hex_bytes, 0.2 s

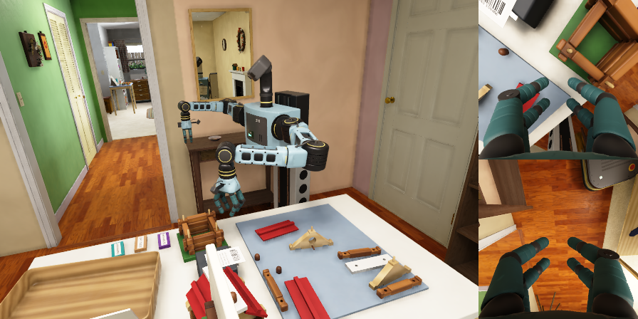R -361 514 1752, 0 100 0, 23 0 -97, 26, tips 18 -21 131, 19 21 131, -19 22 131, -19 -21 131. L -64 536 898, -1 100 -1, -84 0 54, 27, tips 19 21 131, 19 -22 131, -19 -21 131, -19 21 131. Base. Camera 674, -2 36 93, 100 5 0

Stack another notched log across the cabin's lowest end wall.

800800800800800800C388008008008008008008008008008008008007A359981A7F17EF4EEC2F800800800800800800800800800800800800800800800
